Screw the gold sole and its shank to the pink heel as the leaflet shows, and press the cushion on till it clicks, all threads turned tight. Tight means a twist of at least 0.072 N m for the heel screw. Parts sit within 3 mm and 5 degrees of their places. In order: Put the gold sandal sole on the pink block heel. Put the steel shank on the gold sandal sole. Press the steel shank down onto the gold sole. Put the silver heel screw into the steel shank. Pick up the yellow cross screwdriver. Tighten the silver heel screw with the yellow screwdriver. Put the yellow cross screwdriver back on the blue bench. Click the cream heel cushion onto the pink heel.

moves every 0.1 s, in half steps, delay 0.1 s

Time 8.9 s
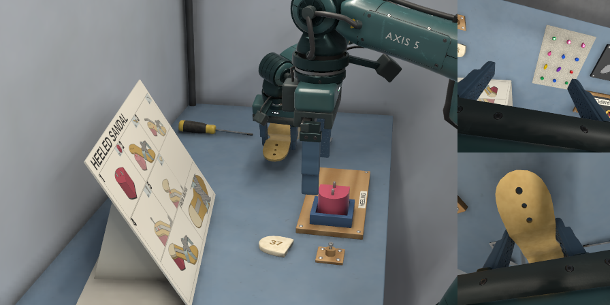C522 R529656642507595530404498529059e586585664 L528594462501600500477500403110e594557430

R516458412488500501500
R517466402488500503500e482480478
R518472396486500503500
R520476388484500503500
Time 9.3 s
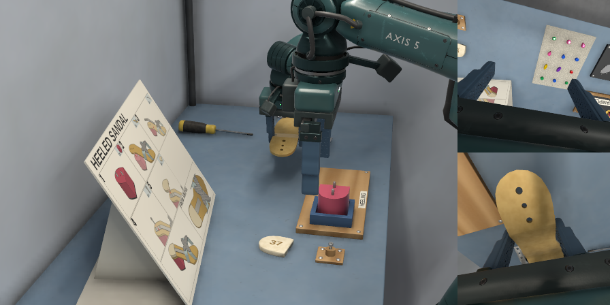C522 R532647620505598521404498529059e583581660 L528594462501600500477500403110e594557430

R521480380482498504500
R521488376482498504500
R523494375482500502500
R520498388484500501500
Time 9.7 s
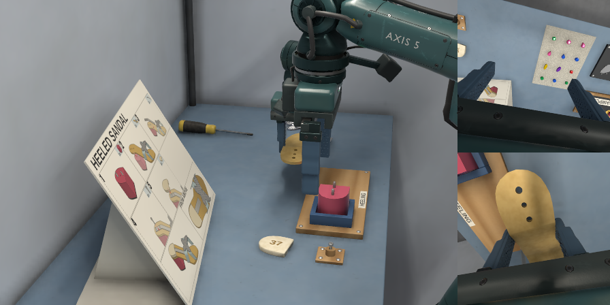C522 R537644594502600508404500528049e577581652 L528594462501600500477500403110e594557430

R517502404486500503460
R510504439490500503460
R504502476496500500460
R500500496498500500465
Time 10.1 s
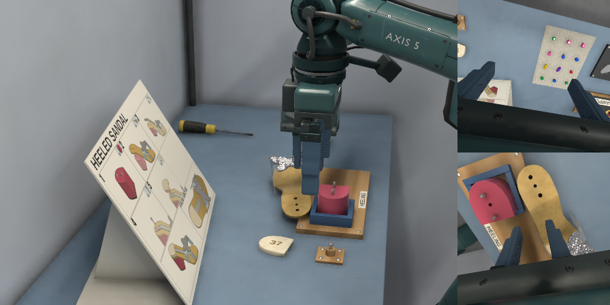C522 R539644580500600502404500529031e573582646 L528594462501600500477500403110e594557430

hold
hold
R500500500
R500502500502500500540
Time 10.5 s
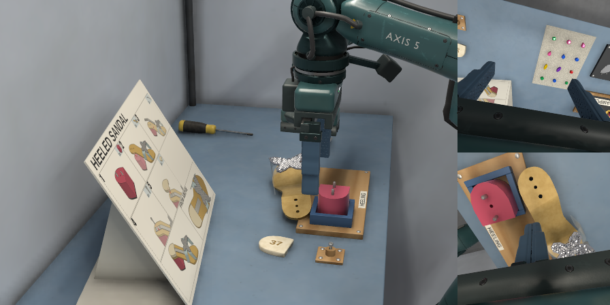C522 R539644580500600501404500529000e573583646 L528594462501600500477500403110e594557430

R498504500504498498540
R494508501506494495540
R488514503511490491540
R484522505517486486540
